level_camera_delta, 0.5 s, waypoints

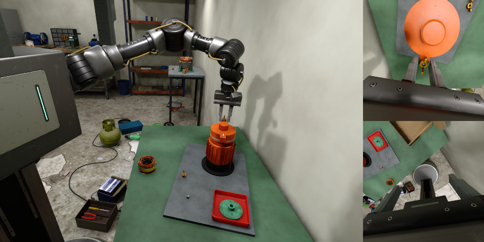R -119 18 217, 0 100 0, -39 0 -92, 110. L 205 371 770, 0 100 0, -98 0 21, 26. Base. Camera 1372, 2 45 89, 100 -4 0

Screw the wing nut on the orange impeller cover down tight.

R500500500 L493477497500500500500
